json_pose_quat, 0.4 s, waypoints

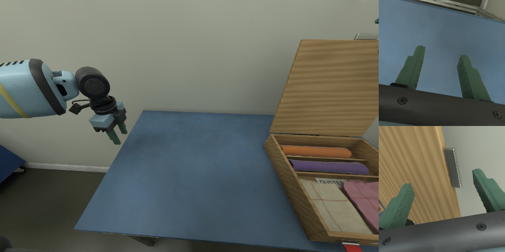R 666 -479 408, 66 0 -75, 75 0 66, 79. L 515 297 99, -1 0 -100, 100 0 -1, 44. Base. Head 5 42. Camera 208 7 448, 74 6 -67, 9 -100 0
{"right": {"position": [0.666, -0.479, 0.408], "rotation": [0.253, 0.661, 0.661, 0.250], "gripper": 0.079}, "left": {"position": [0.515, 0.297, 0.099], "rotation": [0.003, -0.707, -0.707, 0.003], "gripper": 0.044}, "base": [0.000, 0.000, 0.000], "head": [0.086, 0.732]}

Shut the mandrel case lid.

{"right": {"position": [0.674, -0.478, 0.400], "rotation": [0.253, 0.662, 0.660, 0.250]}, "left": {"position": [0.515, 0.296, 0.099]}, "head": [0.084, 0.732]}
